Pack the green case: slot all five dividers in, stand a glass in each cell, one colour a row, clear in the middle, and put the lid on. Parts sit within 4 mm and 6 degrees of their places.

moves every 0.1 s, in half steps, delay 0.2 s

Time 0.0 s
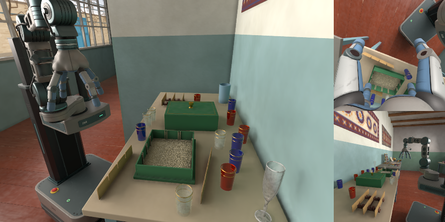C523 R424549401500600500552500585160t500407658i593500658m500593658r407500658e370493449

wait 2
Re490498489
Re482496482
hold
Re490490494
Re492484497
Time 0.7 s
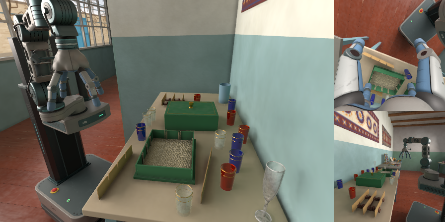C523 R424549401500600500552500585160t500407658i593500658m500593658r407500658e369492447

Re495478498
R500504500e496478500
Re497476499
Re498472501
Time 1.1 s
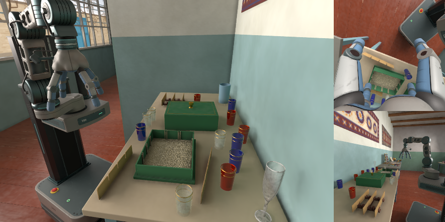C523 R423549401500600500552500585160t500407658i593500658m500593658r407500658e367489446

Re498470501
Re497470499
Re499468498
Re499468498
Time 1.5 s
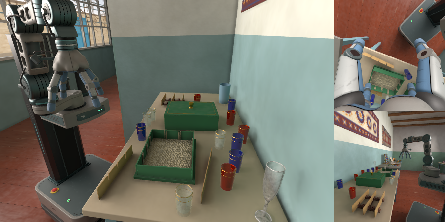C523 R424549401500600500552500585160t500407658i593500658m500593658r407500658e367484446

Re501468497
Re501468497
Re501468497
Re501468497
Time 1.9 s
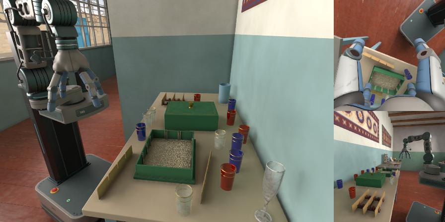C523 R424549401500600500552500585160t500407658i593500658m500593658r407500658e367477445

Re503468496
Re503470496
R500498500e503474496
Re503476496
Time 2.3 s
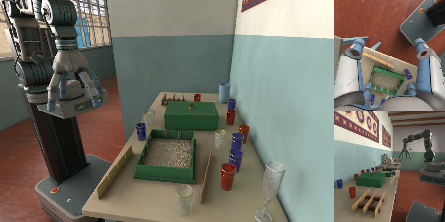C523 R424549401500600500552500585160t500407658i593500658m500593658r407500658e368471444

Re503476496
Re503478496
Re504482498
Re504486498
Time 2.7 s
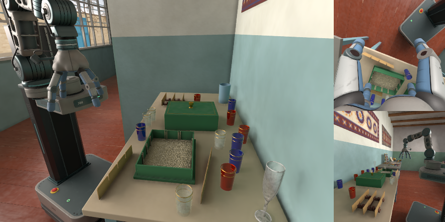C523 R424549401500600500552500585160t500407658i593500658m500593658r407500658e368465444

hold
Re501490497
hold
R500498500
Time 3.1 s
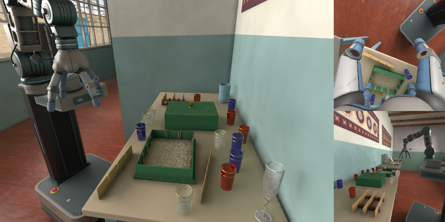C523 R424549401500600500552500585160t500407658i593500658m500593658r407500658e369462443

hold
hold
hold
B508500499
B522500496
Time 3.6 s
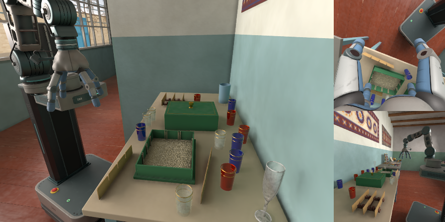C523 R424549401500600500552500585160t500407658i593500658m500593658r407500658e369461443

B537500493
B548500491
B552499490
B548499491
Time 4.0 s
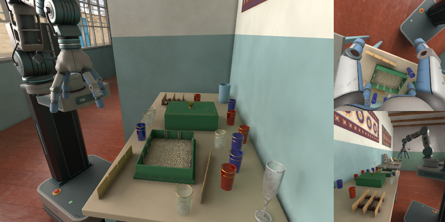C523 R430549396500600500553500585160t500407658i593500658m500593658r407500658e376461438

B539500494
B525500498
hold
hold
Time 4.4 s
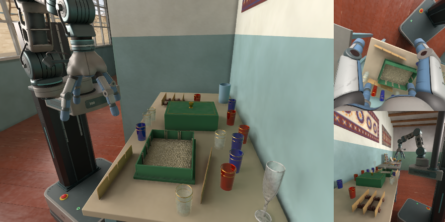C523 R445549383500600500555500583160t500407658i593500658m500593658r407500658e392461426

hold
hold
hold
hold
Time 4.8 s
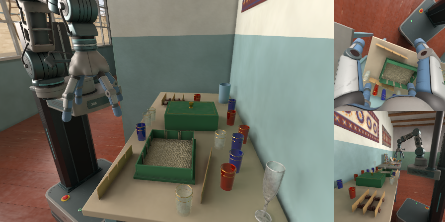C523 R446549382500600500556500583160t500407658i593500658m500593658r407500658e393461425

hold
hold
R506500503500508500500t500508500i492500500m500492500r508500500
R513500507500516500500t500512500i488500500m500488500r512500500
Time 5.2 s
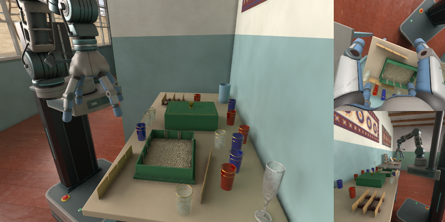C523 R446549382500600500555500583160t500407658i593500658m500593658r407500658e393461425

R522500511500526500500t500511500i489500500m500489500r511500500
R528500514500532500500t500511499i490500499m500490499r510500499
R530510513500532500500t500511500i489500500m500489500r511500500
R527526513500530500500t500511500i489500500m500489500r511500500
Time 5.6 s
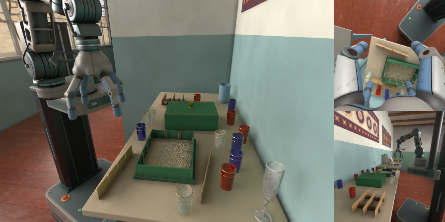C523 R449549383500600500564500577146t500418658i583500658m500583658r417500658e395461425

R523558513500528500500t500512500i489500500m500489500r511500500
R519584510500524500500t500511500i489500500m500489500r511500500
R515602508500518500500t500511500i489500500m500489500r511500500
R512606505500512500500t500512500i489500500m500489500r511500500
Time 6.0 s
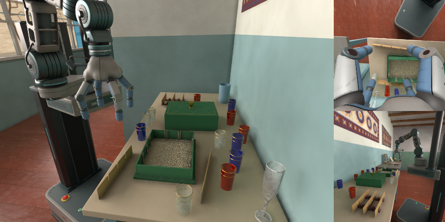C523 R455555386500600500580500560120t500432658i570500658m500570658r430500658e400462424

R506598503499508498500t500512500i489500500m500489500r511500500
R504586503499504498500t500512500i488500500m500488500r512500500
R501568502t500512500i488500500m500488500r512500500
R501550502t500512500i488500500m500488500r512500500
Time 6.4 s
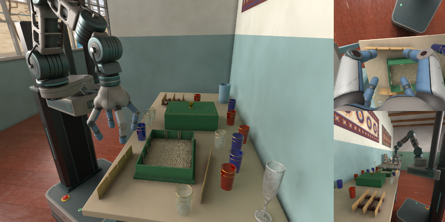C523 R457576387499600500586500552092t500447658i558500658m500558658r442500658e410467418

R500526500t500513500i487500500m500487500r513500500
R498508501t500513500i487500500m500487500r513500500
Rt500513500i487500500m500487500r513500500
Rt500506500i487500500m500487500r513500500
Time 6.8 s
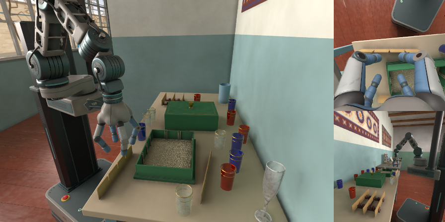C523 R458587387500600500586500551062t500462658i543500658m500543658r457500658e416471415

Rt500506500i488500500m500488500r512500500
Rt500508497i489500496m500489496r511500496
Rt500503499i495500499m500495499r505500499
Rt500507497i489500495m500489495r511500495
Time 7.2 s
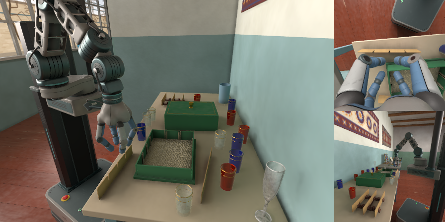C523 R457587387500600500586500551036t500473658i528500658m500528658r472500658e416471415

Rt500498501i502500501m500502501r498500501
Rt500504499i494500498m500494498r506500498
Rt500496502i505500503m500505503r495500503
Ri503500502r497500502
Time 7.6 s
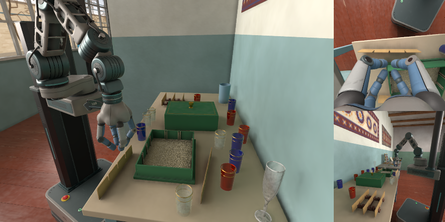C523 R457587387500600500586500551022t500479656i520500655m500520655r480500655e416471415

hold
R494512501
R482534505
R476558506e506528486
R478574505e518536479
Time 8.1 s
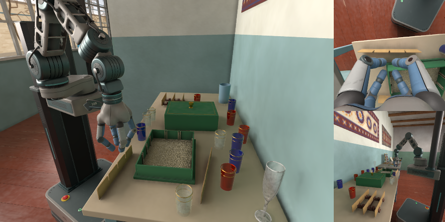C523 R457588387500600500586500551028t500477657i523500657m500523658r477500657e416471415

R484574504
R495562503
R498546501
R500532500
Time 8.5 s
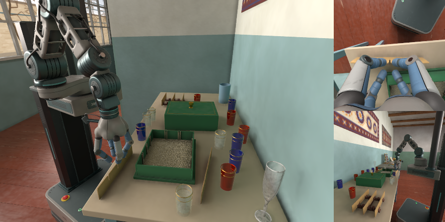C523 R453602388500600500586500551028t500476657i523500657m500524658r477500657e420477411

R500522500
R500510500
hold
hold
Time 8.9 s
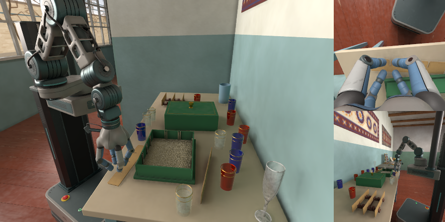C523 R453610389500600500586500551028t500476657i523500657m500524658r477500657e424482408

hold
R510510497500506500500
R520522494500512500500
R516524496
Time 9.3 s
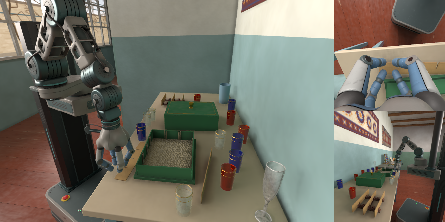C523 R453610389500600500586500551028t500476657i523500657m500524658r477500657e424482408

R506518499
R499510498
R499508498
hold
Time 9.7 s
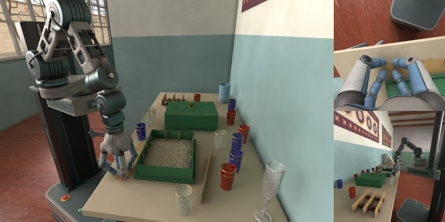C523 R455614388500600500588500547028t500476657i523500657m500524658r477500657e428485407

hold
R493506495i501500500r499500500
R485506490
R473506480501498502500
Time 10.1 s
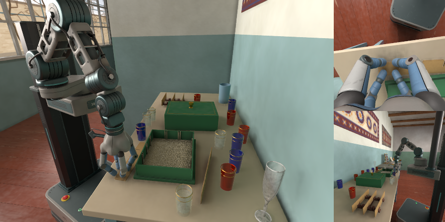C523 R455615388500600500588500547028t500476657i523500657m500523657r477500657e428486406

R465506473501496502500r499500501
R460506467499494503500
R454506465498494501500m500499500
R453506464r498500501
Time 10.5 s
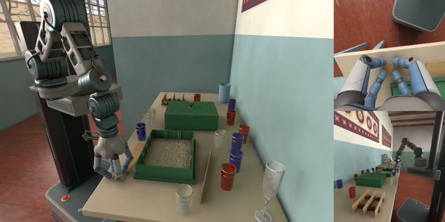C523 R451615384501600501587499549030t500476657i524500657m500525658r477500657e425486404

R456506465501496502500m500499500r499500500
R461504469499496503500m500499500
R465504473499496503500
R473504478499496503500
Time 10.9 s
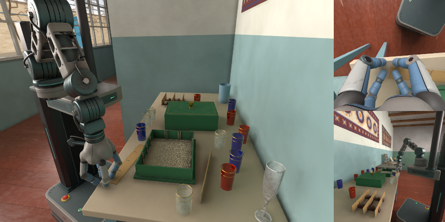C523 R442615376501600501586499552028t500476657i524500657m500524657r476500658e418486400

R483504484m500500501
R491504491
hold
hold
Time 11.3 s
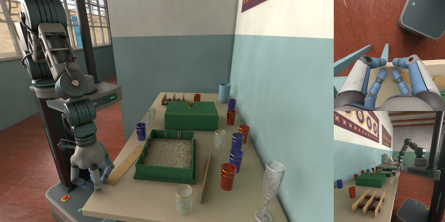C523 R437615372500600500584500554027t500476657i524500657m500523657r476500657e414487397

hold
R498488501t500494500i506500500m500507500r494500500
R502476504t500482500i518500500m500521500r482500500
R514472513500504500500t500475500i525500500m500527500r475500500
R527478529500508500500t500481500m500520500
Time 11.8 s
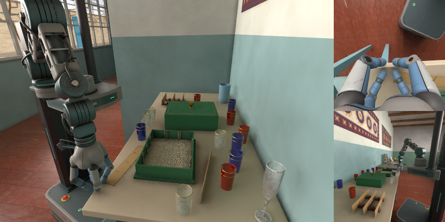C523 R437615372500600500584500554030t500475658i525500657m500524658r475500657e414486398

R542486545500510500500e521488530
R552492554500512500500i504500500e530496531
R552500554500514500500
R548504547500512500500
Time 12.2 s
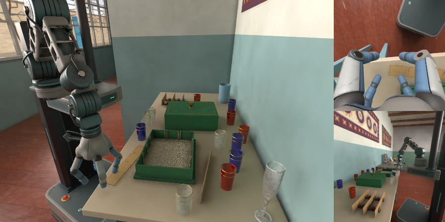C523 R442610378500600500587500549079t500451658i548500657m500549658r452500658e416482402

R534506534500508500500
R519508522500506500500
R507506510
hold
